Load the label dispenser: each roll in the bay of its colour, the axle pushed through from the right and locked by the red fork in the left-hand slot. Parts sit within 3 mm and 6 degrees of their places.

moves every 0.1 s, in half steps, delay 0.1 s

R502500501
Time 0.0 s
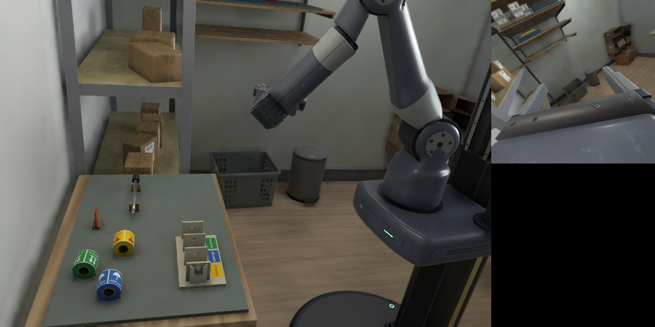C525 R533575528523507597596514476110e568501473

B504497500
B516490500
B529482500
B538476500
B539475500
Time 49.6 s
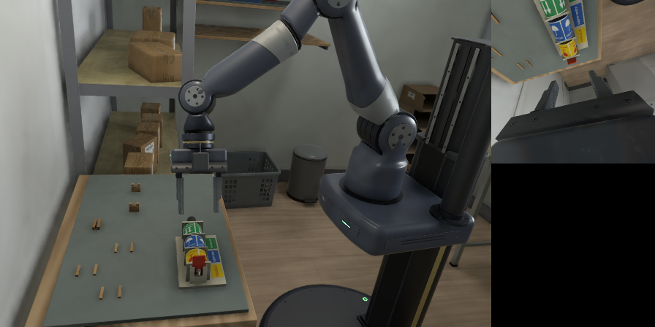C525 R485613423509591459598501522061e542504466

done
